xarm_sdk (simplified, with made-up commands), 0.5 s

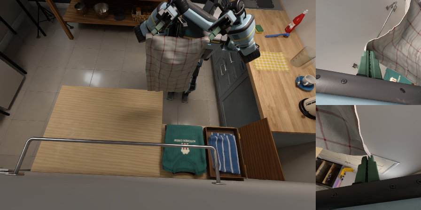R 554 -288 676, 88 -46 -13, 32 37 87, 2. L 529 -36 675, 87 -47 -16, -35 -35 -87, 2. Base. Camera 1101 -185 1131, -42 -4 -91, -17 98 4
right.set_servo_cartesian([553.5, -287.8, 676.3, 98.7, 28.4, 66.8])
right.set_gripper_position(14)
left.set_servo_cartesian([529.2, -35.8, 674.9, -100.5, -28.1, -113.2])
left.set_gripper_position(13)
base.move(0.0, 0.0, 0.0)

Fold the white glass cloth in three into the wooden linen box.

right.set_servo_cartesian([563.7, -280.8, 665.0, 106.6, 35.0, 73.3])
right.set_gripper_position(0)
left.set_servo_cartesian([529.7, -29.4, 665.3, -112.1, -32.2, -104.6])
left.set_gripper_position(0)
base.move(0.1, 0.0, 0.0)
